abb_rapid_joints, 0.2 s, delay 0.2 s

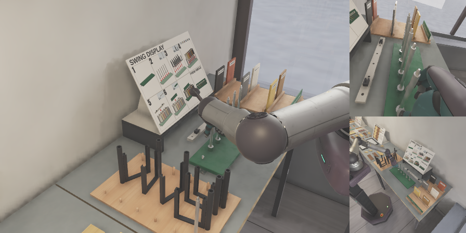R joints -40 92 -68 105 59 40 96, 453 -224 91, 29 -26 -92, -66 -75 0, 21, tips 15 22 124, 15 72 125, 7 44 74, -10 40 66, -22 39 60. Torso joints 830. Base. Camera 393 773 773, 17 -83 -53, -98 -21 1
MoveAbsJ [-39.9,92.3,-67.7,105.1,59.1,39.5,95.9], vmax, fine, tool0;
g_MoveTo 21.0;
Set_thumb [14.6,21.9,124.1];
Set_index [15.0,72.2,125.4];
Set_middle [6.5,43.7,73.9];
Set_ring [-10.0,40.3,65.9];
Set_little [-21.6,38.7,59.5];
Set_torso [829.8];
Set_base [0.0,0.0,0.0];

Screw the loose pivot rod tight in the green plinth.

MoveAbsJ [-39.1,97.0,-64.0,102.0,61.9,37.4,98.7], vmax, fine, tool0;
g_MoveTo 20.6;
Set_thumb [14.8,22.0,124.2];
Set_index [15.0,71.8,125.4];
Set_middle [6.5,43.2,74.0];
Set_ring [-10.0,40.4,65.8];
Set_little [-21.4,38.6,59.6];
Set_base [0.1,0.0,0.0];
